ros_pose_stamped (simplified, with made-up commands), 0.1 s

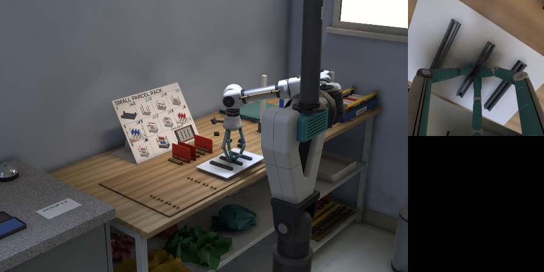R 576 -474 41, 0 0 -100, -5 -100 0, 7, tips 0 -15 199, 4 6 197, -5 6 197. Base. Camera -651 1222 945, 59 -72 -36, -78 -63 0
pose: {position: {x: 0.5758, y: -0.4743, z: 0.0410}, orientation: {x: -1.000, y: 0.023, z: 0.001, w: 0.000}}
gripper: {position: 0.0071}
thumb: {thumb_x: 0.0000, thumb_y: -0.0145, thumb_z: 0.1992}
index: {index_x: 0.0041, index_y: 0.0062, index_z: 0.1972}
middle: {middle_x: -0.0048, middle_y: 0.0062, middle_z: 0.1968}
base: {forward: 0.0000, left: 0.0000, turn_left: 0.000}

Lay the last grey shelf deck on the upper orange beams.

pose: {position: {x: 0.5765, y: -0.4733, z: 0.0932}, orientation: {x: -1.000, y: 0.023, z: 0.000, w: 0.000}}
gripper: {position: 0.0232}
thumb: {thumb_x: 0.0000, thumb_y: 0.0135, thumb_z: 0.1880}
index: {index_x: -0.0119, index_y: -0.0165, index_z: 0.1862}
middle: {middle_x: 0.0112, middle_y: -0.0166, middle_z: 0.1860}
base: {forward: 0.0001, left: 0.0001, turn_left: 0.000}
